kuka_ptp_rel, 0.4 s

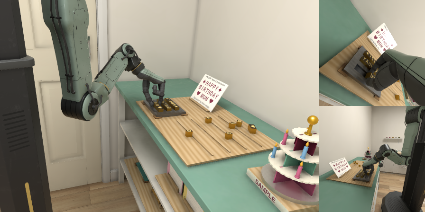R joints -25 -1 118 -41 -98 34, 501 48 47, -7 -29 -96, 90 -44 7, 7, tips 21 38 148, 21 75 151, 8 54 76, -13 52 68. Torso joints 635. Base. Camera -246 -674 452, 68 63 -38, 70 -71 6

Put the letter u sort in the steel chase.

PTP_REL {A1 0.03, A2 0.04, A3 -0.07, A4 0.02, A5 0.02, A6 -0.01}
GRIP(8.2)
SET_thumb({thumb_x -1.1, thumb_y -7.6, thumb_z 2.0})
SET_index({index_x -1.4, index_y 10.6, index_z 3.2})
